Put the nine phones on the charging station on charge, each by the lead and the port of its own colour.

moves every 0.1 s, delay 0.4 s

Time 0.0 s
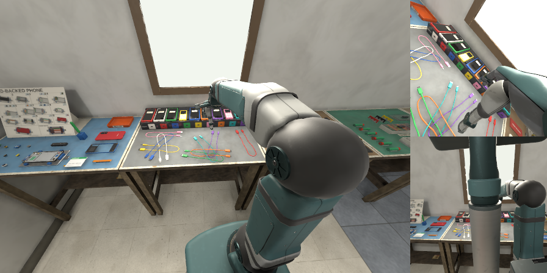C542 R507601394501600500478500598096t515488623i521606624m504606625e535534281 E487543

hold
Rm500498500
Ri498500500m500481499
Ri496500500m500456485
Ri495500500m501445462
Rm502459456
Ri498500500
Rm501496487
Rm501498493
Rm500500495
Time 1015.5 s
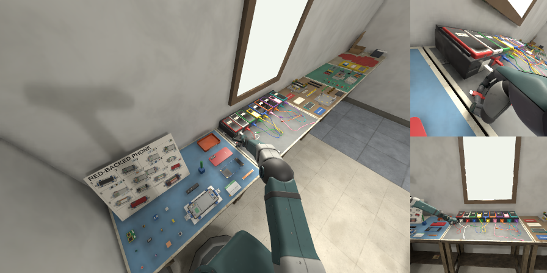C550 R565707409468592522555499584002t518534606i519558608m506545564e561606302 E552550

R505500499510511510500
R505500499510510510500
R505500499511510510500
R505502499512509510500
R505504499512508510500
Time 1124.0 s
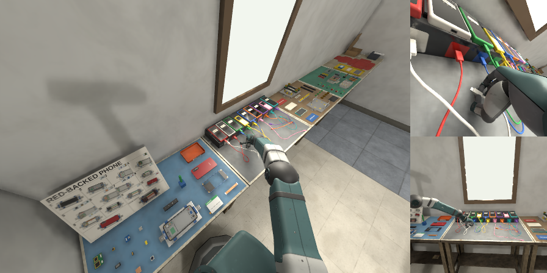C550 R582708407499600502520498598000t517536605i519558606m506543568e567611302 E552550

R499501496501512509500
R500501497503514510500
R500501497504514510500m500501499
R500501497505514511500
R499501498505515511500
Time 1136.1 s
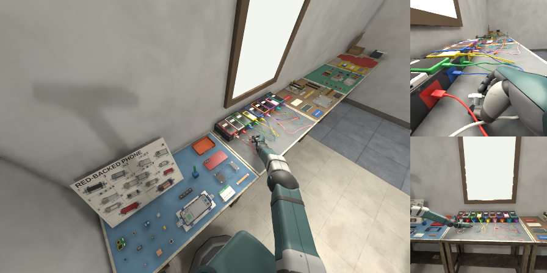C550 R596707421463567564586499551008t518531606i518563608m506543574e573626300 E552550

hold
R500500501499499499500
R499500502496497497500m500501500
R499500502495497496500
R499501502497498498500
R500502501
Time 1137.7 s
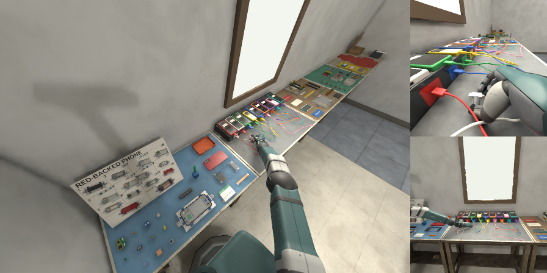C550 R596707422463571559584498554003t518534606i519559608m506543574e573628300 E552550

R499513499t499505498i500495498m500500497
Rm500500497
R499513498m500500497
Rm500500497
hold
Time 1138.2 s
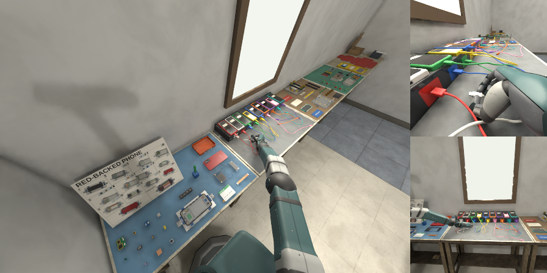C550 R596708423464571560584497555002t519534605i519558606m506543571e573630300 E552550

Rm500500497
hold
Rt499507498i501493498m500500497
R499514498t500513494i503488494m500501498
Rt500518491i503483491
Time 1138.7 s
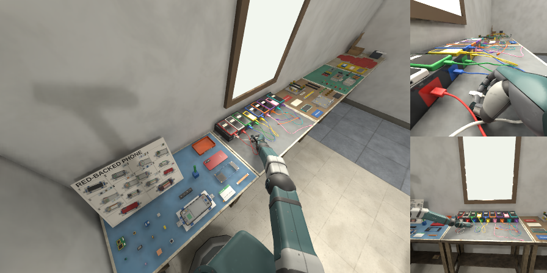C550 R596708423464571560584497555001t520534605i519558606m506543566e573631300 E552550

Rt499518490m500501499
Ri499483489
Rt499519490i501482489m500501499
hold
hold
R499515497502503504500
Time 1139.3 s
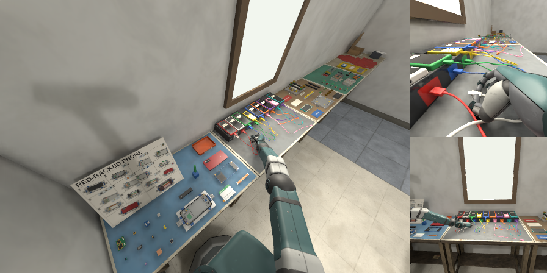C550 R596708423464571560584497555001t520535605i520557607m506544564e573631300 E552550

R499515497506505507500
R499515497505504506500
hold
hold
R499509498496499500500
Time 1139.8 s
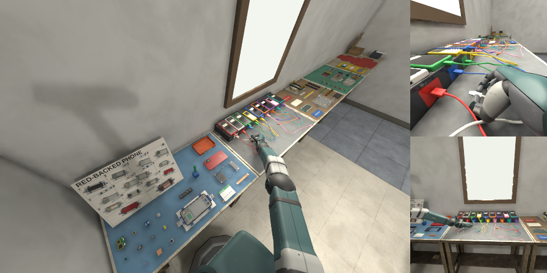C550 R596708423463568563585497553002t520535606i520557608m506545563e573631300 E552550

R498503498493498499500t501518490i503483489
R496495498493498499500t500517490
R493486497495498499500t501517491i503484490
R488475499498498500500t501515492i503485491m500500499
R482470500500498500500t500511495i502489494
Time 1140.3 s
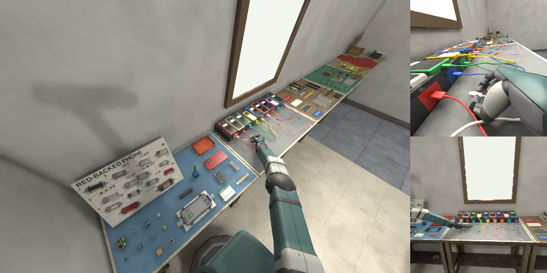C550 R596707423463568563585498552002t519535606i519557608m506545563e573629300 E552550

R477477502500497500500t500508496i502492495
R474486503500496500500
R471493504500496500500
R473495504500496500500
R482497503
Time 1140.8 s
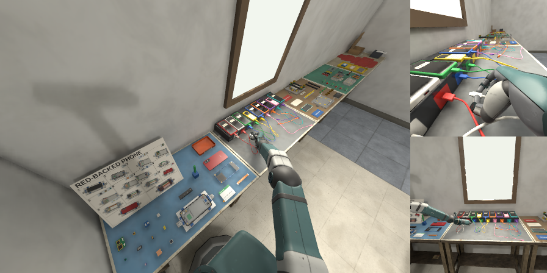C550 R589697422461571559583500556002t518535606i518557609m506545562e571614301 E552550

R493499501
hold
hold
hold
hold
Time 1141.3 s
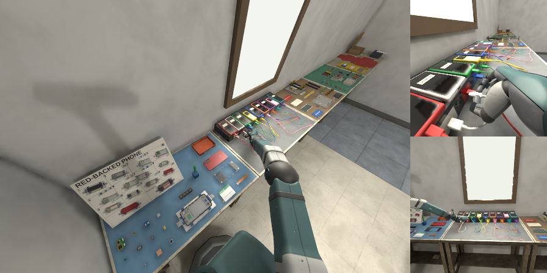C550 R579695423458571557580500560002t518535606i519557608m506545562e567612302 E552550

R500500500
R499497503498500501500
R497494506495500501500
R496493508494499501500
R496493507495500501500
R498495504497500501500
hold
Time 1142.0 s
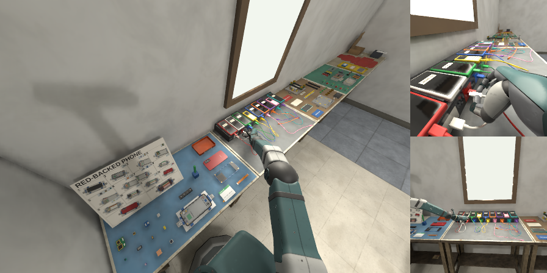C550 R578694424457572555580502560002t518535606i519557608m506545562e566612302 E552550

hold
hold
R499500501
R498500503
R497501504
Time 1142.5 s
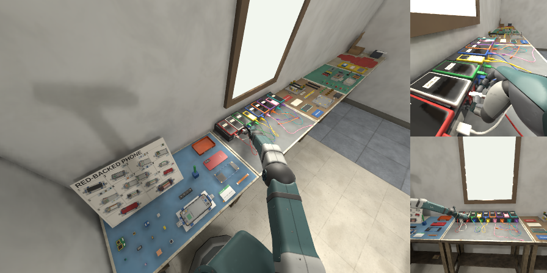C550 R577692426456574551580506560002t518535606i519557608m506545562e566615302 E552550

R498500504
R498500502
R499500501500499500500
R499499501
R499498501
hold
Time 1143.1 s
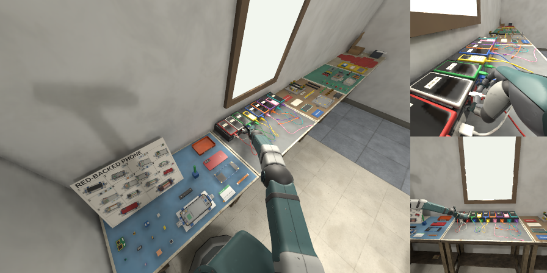C550 R576692428456574550579507560002t518535606i519557608m506545562e565618302 E552550

R499499501t501510495i501489494
R499500501t502512494i502488493
Rt501511495i502489494
Rt502512494i502488493
Rt502513493i499487492
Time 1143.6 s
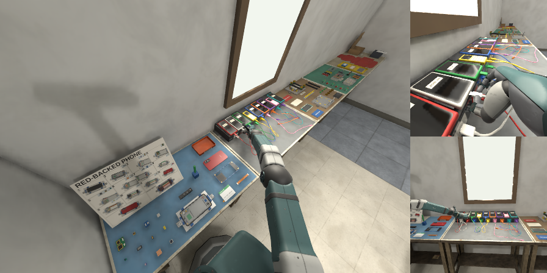C550 R575692428455574550579506561002t517535606i519557608m506545562e565618302 E552550

Rt503515492i500485490
Rt503516490i497484489
Rt504517490i501483489
Rt503513493i501486491
Rt503511495i501489493
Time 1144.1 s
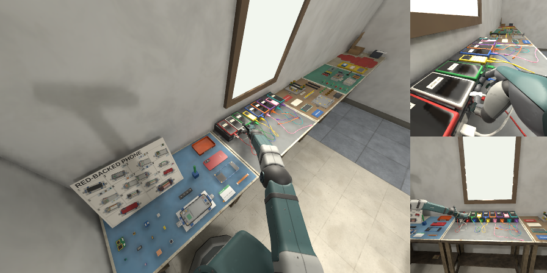C550 R575692429455574550579506561001t517535606i521557609m506545562e565619302 E552550

Rt502508496i501491494
hold
Ri502491495
hold
hold
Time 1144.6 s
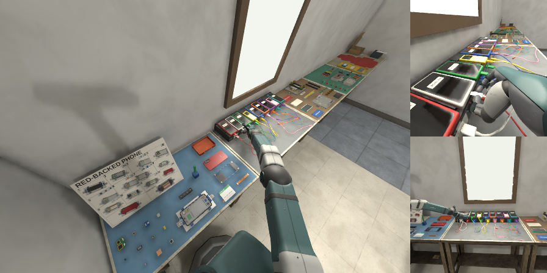C550 R575692429455574550579506561001t517535606i518557609m506545562e565619302 E552550

hold
R500500501
R499500502t502511495i502489493
Ri502488493
R498500502t503514493i502486491
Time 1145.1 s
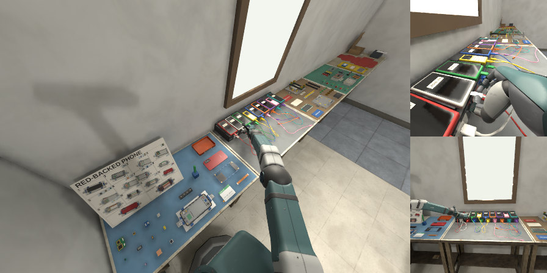C550 R575692429455574550579506561001t517535606i519557609m506545562e565619302 E552550

R498500502500499499500t504516491i503484489
Rt504518490i503482488
R499500501500500500500t505520488i504480486
Rt505522486i505479484
Rt505523485i505478483
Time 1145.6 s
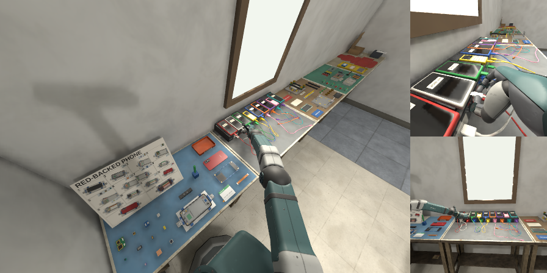C550 R575692429455574550579506561001t517535606i520557609m506545562e564620302 E552550

hold
R499500502
R498500503
R497499503
R497499504
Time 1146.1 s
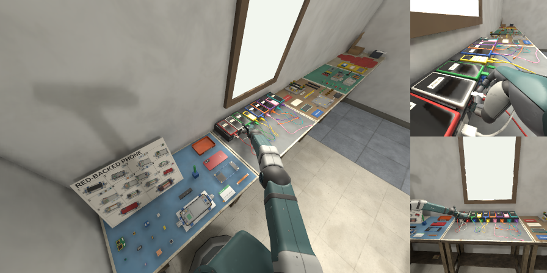C550 R575692429455574550579506561001t516535606i519557609m506545562e564620302 E552550

R497499504
hold
hold
hold
R499500501t506524484i506476480
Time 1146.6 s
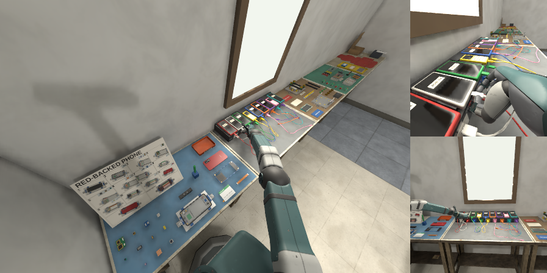C550 R574692430455574550579506561000t516536605i518557609m506545562e564622303 E552550

R500500500t505520489i504480486
Rt502507497i502492496
R500501500500500500500t500499500i500501500
R500500500t499496501i499503500
Rt500494501i499505500
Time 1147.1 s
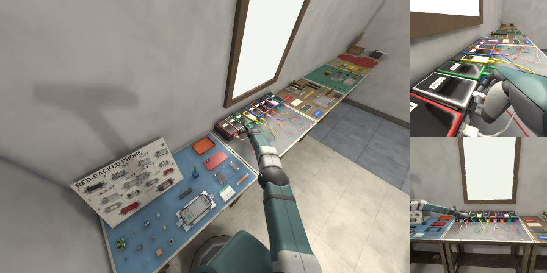C550 R574692430455574550579506561000t516536605i518557609m506545562e564621302 E552550

Rt501491501i499509499m500499505
Rt501496500i499507499m500498507
Rt501499500i499503499m500499508
Rm500500506
Ri500499500m500500505
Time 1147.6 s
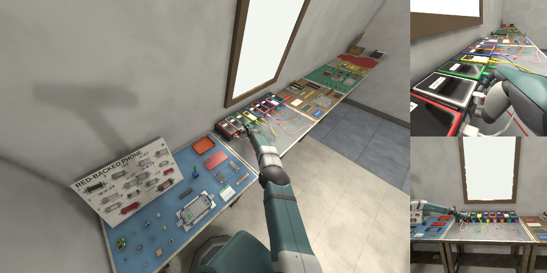C550 R574692430455574550579506561007t516531606i518561609m506545562e564621302 E552550

Rt501500500
hold
Rm500500501
R501501499t500499500i500501500
R503501496503500499500m500501501
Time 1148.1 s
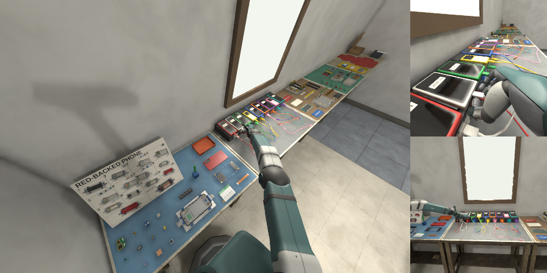C550 R574692430455574550579506561012t517528607i517566608m506543573e564621302 E552550

R506502492505500499500
R507502489506501498500m500501501
R507502489506501498500m500500501
R504501493
R501501497
R499500500500500500500
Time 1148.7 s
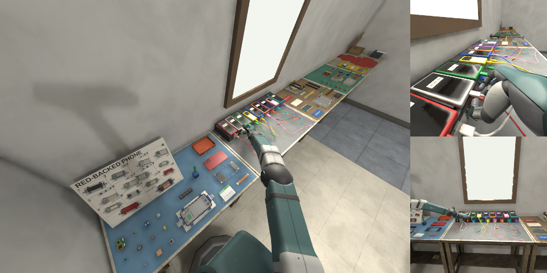C550 R577692427457571555579500561013t517527607i517567608m506544574e565615302 E552550

Rt500505500i500495500
Rm500500499
Ri501495500
R500500500i501494500
Rt500501500i501494500
Rt500501500
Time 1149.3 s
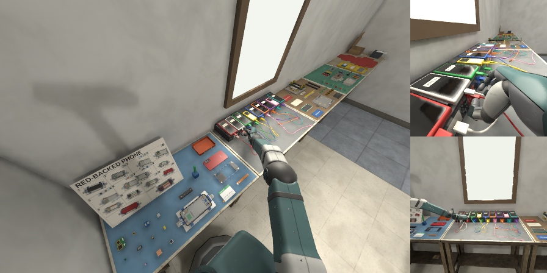C550 R577693425458571557579498561010t517530607i517565608m506544575e566612302 E552550

Rt500503500
Rt500503500
Rt500504500
Rt500500499i500497499
Rt501502498i501495498m500500498
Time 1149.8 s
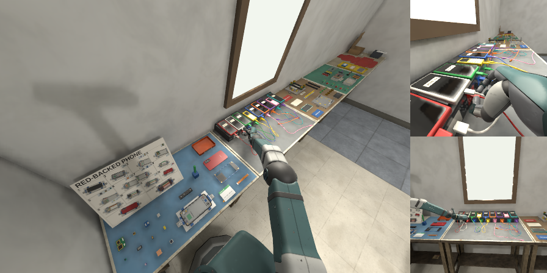C550 R577693425458571557579498561003t517533607i519558608m506544574e566612302 E552550

Rt500499499i500498499m500500501
Rt500502499i500497498m500500499
Rt500501501i500502500m500500502
Rt500501501i500502500
hold
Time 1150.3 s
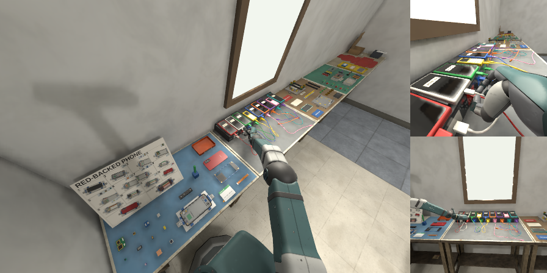C550 R577693425458571557579498561000t518537605i519555608m506544573e566612302 E552550

R500499500
R499499501
R499498501
hold
R499499501
hold
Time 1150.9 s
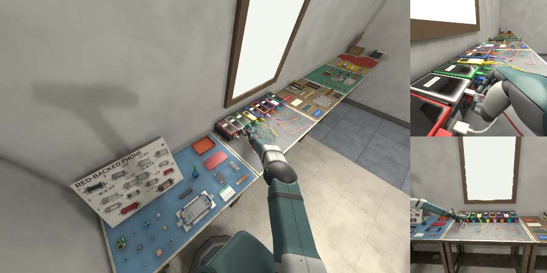C550 R577692426458571557579498561000t518537606i519557608m506543575e566612302 E552550

hold
hold
hold
R499500501
R498500502
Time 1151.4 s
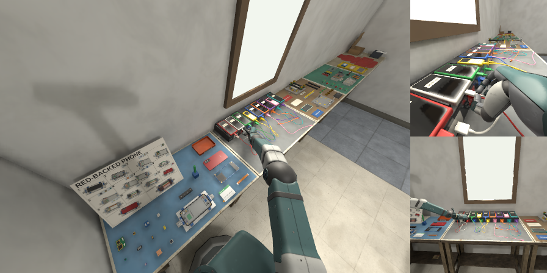C550 R577692426458571557579498561000t517538606i519557608m506543575e566612302 E552550

R497499503500499500500t501500501
R497499504
R496499505
R496499505t502503499i501496499m500500498
R499501501500500500500t502507497i501493497m500500497
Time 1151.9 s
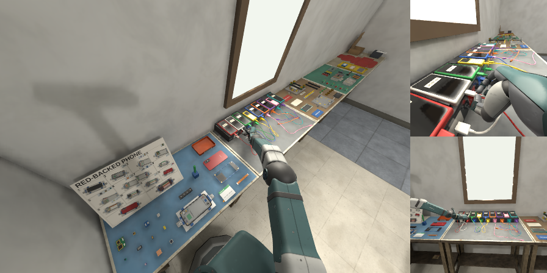C550 R577692426457571557579498561000t517538606i519557607m506543575e565613302 E552550

R499501500t503509495i502490495m500500497
Rt502509495m500500497
Ri501493497m500500497
Rm500500497
R500500501m500500497
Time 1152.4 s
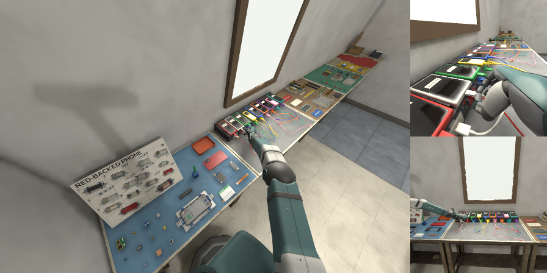C550 R577692426457571557579499561000t518542604i520553605m506544572e565613302 E552550

Rt501507496m500500497
Rt501503499i500497500m500500497
Rt500499501i499501501m500500497
Rt500499501i499502501m500501498
Rt501499501m500500502
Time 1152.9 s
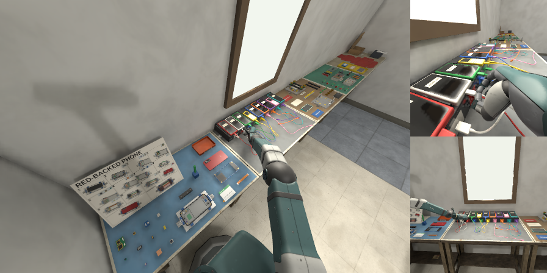C550 R577692426457571557579499561000t517541605i520553606m506544567e566613302 E552550

Ri500501501m500500505
R500500500m500499506
hold
Rm500500503
hold
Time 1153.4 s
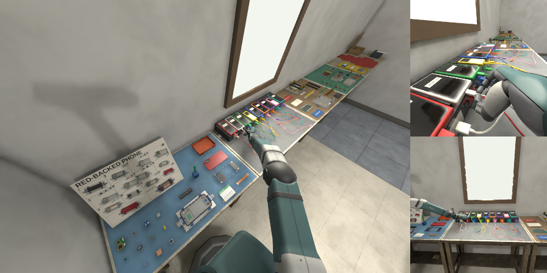C550 R577692426457571557579499561000t517540606i519555607m506544567e566613302 E552550

R500500500
hold
Rm500500501
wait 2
Rt500498500i499502500
Rt500493501i499507501m500500502
Rt500490501i499510500
Rt500490502i499508500
Rt500494501
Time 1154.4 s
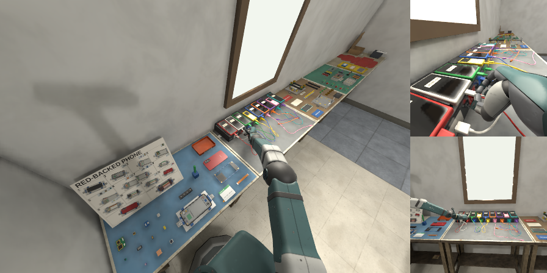C550 R577692426458571557579498561000t518539606i519556608m507543572e566612302 E552550

Rt500498500m499501501
hold
Rt500500499
R504496496m500500501
R508491491500501499500
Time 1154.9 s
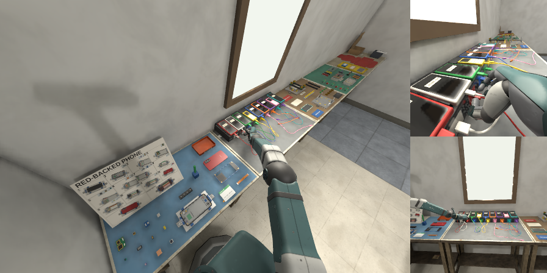C550 R577692426458571557579498561011t517528607i517565608m506543574e566612302 E552550

R512486485
R514482482500502499500
R515481479496500497500
R515483478491497494500
R514485479488494491500
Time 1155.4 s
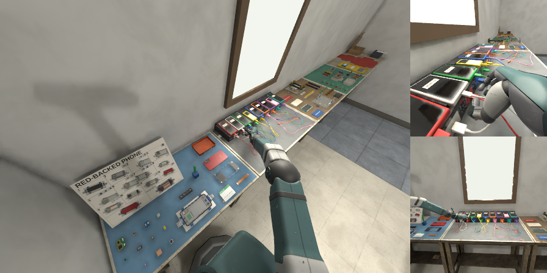C550 R580688421459571557580497560011t517528606i517566608m506544575e567606301 E552550

R513488480487492490500
R511490481487491489500
R510490482488490489500
R510490483489489490500
R510491484490490490500
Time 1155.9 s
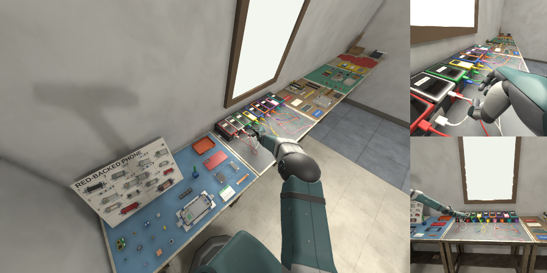C550 R587681411465583544575498566011t517528606i517566608m506544575e570590297 E552550

R507495490494493494500
R503498496497497497500
hold
R500500500500500500500
hold
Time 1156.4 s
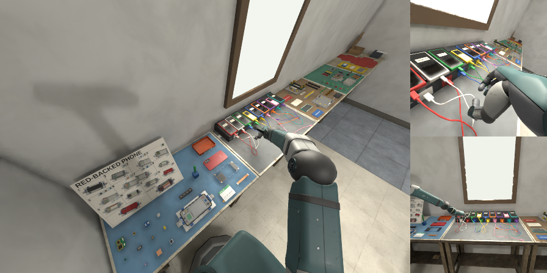C550 R592677402474594523563498578011t517528606i517566608m506544575e572583294 E552550

B504500500
B513500500
B524500500
B535500500
B544500501
B552500501
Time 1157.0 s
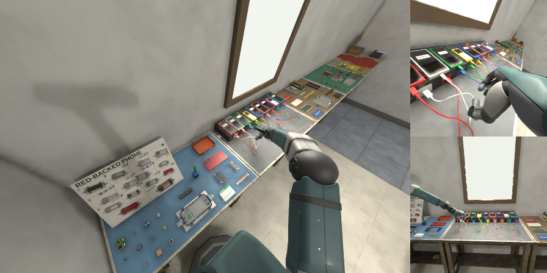C550 R593677402475594522562498578011t517528606i517566608m506544575e572582294 E552550

B558500501
B564500500
B568500501
B571500501
B571500501
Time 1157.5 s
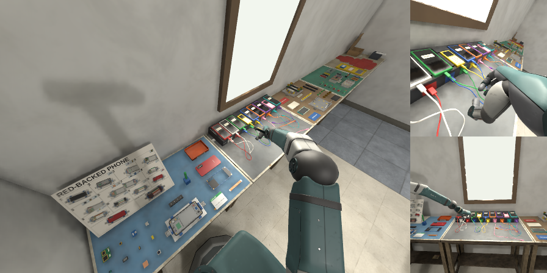C550 R593677402475594522562499578011t517528606i517566608m506544575e575582296 E552550

B570500501
B567500501
B563500501
B558500500
B550500500
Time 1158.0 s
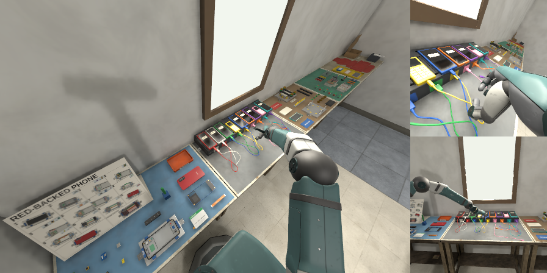C550 R593678402474594522562499578011t517528606i517566608m506544575e574583296 E552550

B542500500
B533500501
B523500501
B512500500
hold
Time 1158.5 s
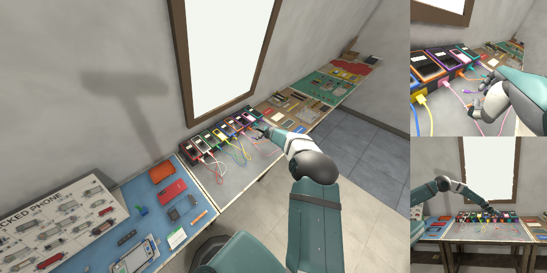C550 R592678402474594522562499578011t517528606i517566608m506544575e573583294 E552550

hold
hold
hold
R498512507499499499500m500500499
R495524514499497499500t501505498i501495498m500500498
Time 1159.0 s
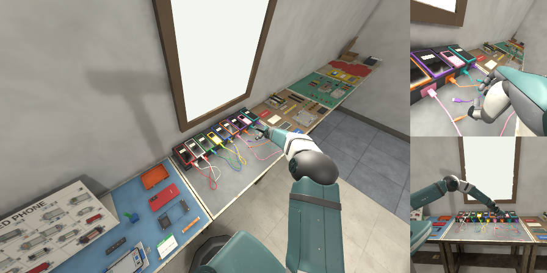C550 R593677402474594522562499578011t517528606i517566608m506544575e572583293 E552550

R494532518498496498500t500501500i500499500m500500499
R495532517499496498500t501507498i501493498m500500499
R495530516499496498500t500499501i500500501m500500501
R495529515499497498500t500504499i501495498m500500499
R496526511499497498500t499497501i499503501m500500501
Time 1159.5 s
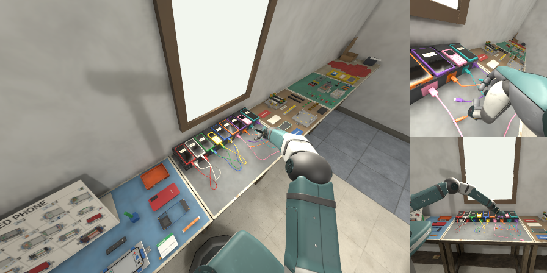C550 R591684406475595520560499580008t518530605i518563607m506543573e571592297 E552550

R497521506499497498500
R498517504499496498500t500497501
R498517503499496498500
R498516503499497498500
R499513501
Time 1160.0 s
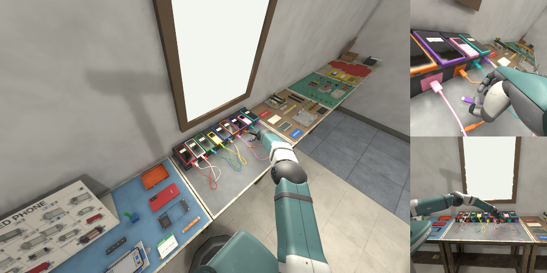C550 R589700413477596515554500584007t517531606i518563607m506543574e571612301 E552550

R500509500500499499500
R500507500
hold
hold
Rt500505500i501495500
